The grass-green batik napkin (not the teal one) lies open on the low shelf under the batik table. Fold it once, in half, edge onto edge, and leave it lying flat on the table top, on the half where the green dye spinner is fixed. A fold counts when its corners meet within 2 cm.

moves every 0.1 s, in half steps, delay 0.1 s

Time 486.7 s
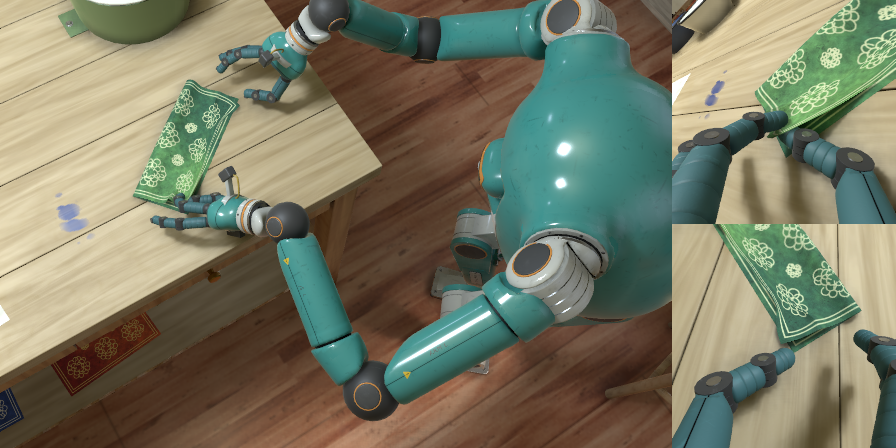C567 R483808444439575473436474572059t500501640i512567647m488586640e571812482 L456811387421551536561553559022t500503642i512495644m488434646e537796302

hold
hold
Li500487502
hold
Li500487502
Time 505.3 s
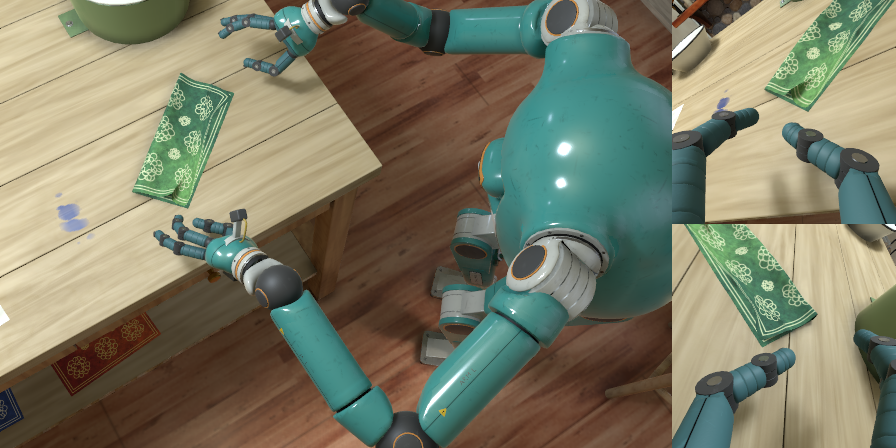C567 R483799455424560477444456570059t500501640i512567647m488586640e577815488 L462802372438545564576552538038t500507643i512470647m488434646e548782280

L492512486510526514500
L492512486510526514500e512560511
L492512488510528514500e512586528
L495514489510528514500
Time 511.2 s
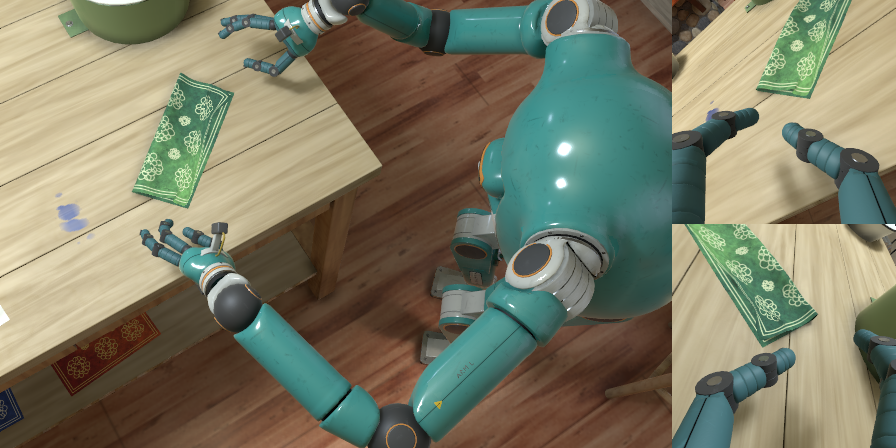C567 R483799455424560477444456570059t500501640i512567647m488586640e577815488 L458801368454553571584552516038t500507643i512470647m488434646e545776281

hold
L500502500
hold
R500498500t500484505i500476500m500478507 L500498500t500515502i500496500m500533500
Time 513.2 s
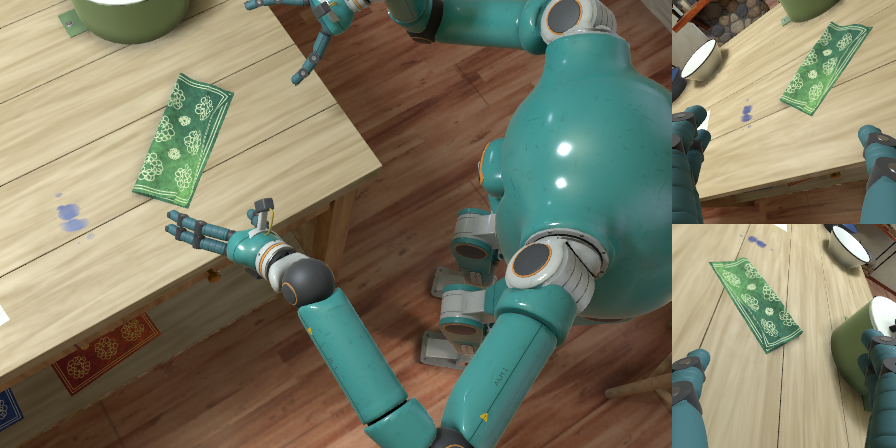C567 R496775451420555477446451569126t500425645i512574647m488574647e571807490 L473775365438551560577554534126t500575645i512426646m488426647e555755271

hold
hold
hold
hold
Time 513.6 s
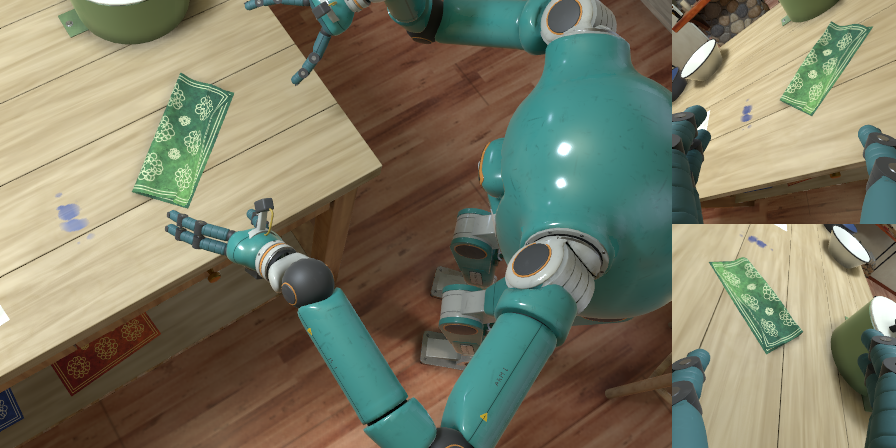C567 R496775451420556477446451569126t500425645i512574647m488574647e571807490 L473775365438551560577554534126t500575645i512426646m488426647e555755271

hold
hold
hold
hold
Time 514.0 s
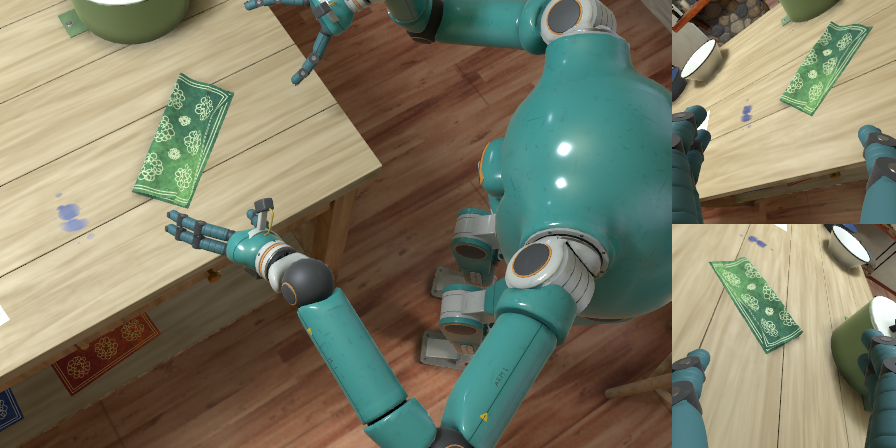C567 R496775451420556477446451569126t500425645i512574647m488574647e571807490 L473775365438551560577554534126t500575645i512426646m488426647e555755271

done
